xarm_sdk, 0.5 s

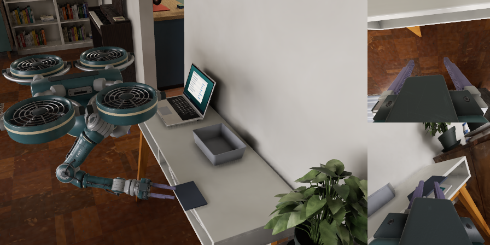R 239 -448 806, 85 -52 -2, -44 -69 -58, 26. L 211 278 701, 0 0 -100, 0 -100 0, 80. Camera -89 -1411 1763, 31 79 -52, 93 -37 -1
right.set_servo_cartesian([238.6, -447.9, 806.2, -92.2, -54.8, -119.9])
right.set_gripper_position(281)
left.set_servo_cartesian([211.2, 278.1, 701.0, 180.0, 0.0, 0.0])
left.set_gripper_position(850)

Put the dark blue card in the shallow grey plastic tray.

right.set_servo_cartesian([232.1, -445.8, 787.3, -87.7, -33.4, -127.7])
left.set_servo_cartesian([211.3, 278.2, 701.0, 180.0, 0.0, 0.0])
